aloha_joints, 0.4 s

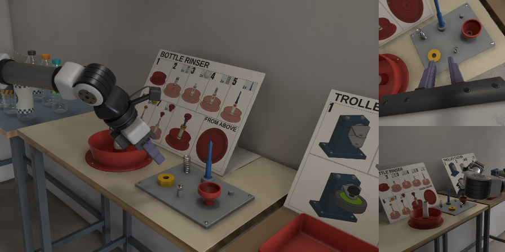R joints -97 94 85 139 113 66 -54, 653 157 911, 60 6 -80, 9 -100 -1, 27. Torso joints 576. Base. Camera 372 -564 1287, 42 83 -36, 90 -43 5
[-1.696, 1.649, 1.489, 2.432, 1.966, 1.153, -0.936, 0.24, 0.576, 0.000, 0.000, 0.000]

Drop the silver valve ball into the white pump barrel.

[-1.516, 1.585, 1.625, 2.496, 2.332, 1.314, -1.346, 0.24, 0.576, 0.000, 0.000, 0.000]
